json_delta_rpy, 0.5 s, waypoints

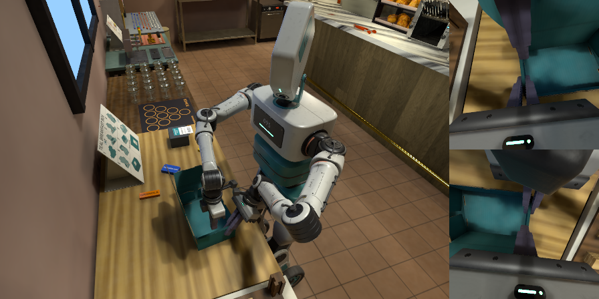R 445 135 114, -1 -1 -100, 7 100 -1, 0. L 393 146 60, 56 -2 -83, -4 -100 0, 9. Base. Camera 681 703 1008, -34 -69 -64, -90 44 0

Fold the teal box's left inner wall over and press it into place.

{"right": {"position": {"x": 1.9, "y": 3.5, "z": -30.4}, "rotation": {"roll": 0.3, "pitch": -0.4, "yaw": 1.5}}, "left": {"position": {"x": 0.8, "y": 0.5, "z": -6.0}, "rotation": {"roll": 0.2, "pitch": 0.2, "yaw": 0.0}}}
